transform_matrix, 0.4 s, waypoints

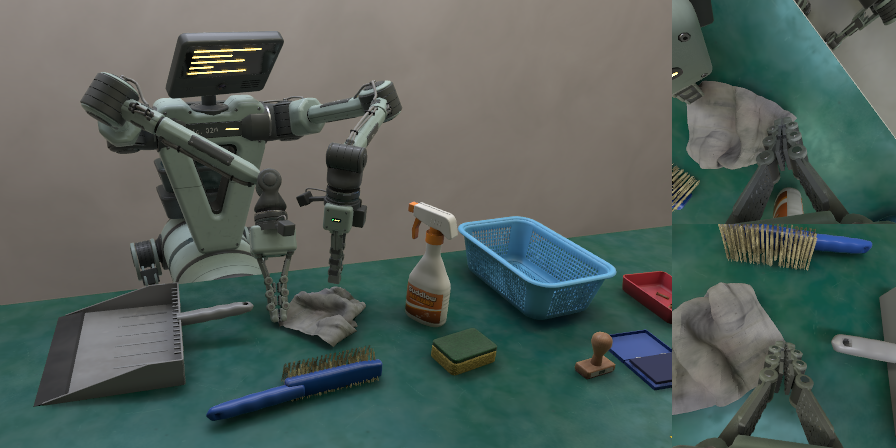R 705 -18 21, 55 -10 -83, -18 -98 0, 1. L 650 119 48, -2 -4 -100, -81 59 0, 0. Camera 1557 -295 595, -83 38 -40, 40 92 4
right matrix: 0.813 -0.177 0.554 0.705 -0.146 -0.984 -0.100 -0.018 0.563 0.001 -0.826 0.021; gripper: 0.001
left matrix: -0.586 -0.810 -0.025 0.650 -0.809 0.587 -0.041 0.119 0.048 -0.004 -0.999 0.048; gripper: 0.000

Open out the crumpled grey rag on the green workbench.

right matrix: 0.815 -0.177 0.552 0.705 -0.146 -0.984 -0.100 -0.018 0.561 0.000 -0.828 0.021; gripper: 0.000
left matrix: -0.590 -0.807 -0.026 0.649 -0.806 0.591 -0.040 0.120 0.048 -0.003 -0.999 0.047; gripper: 0.013
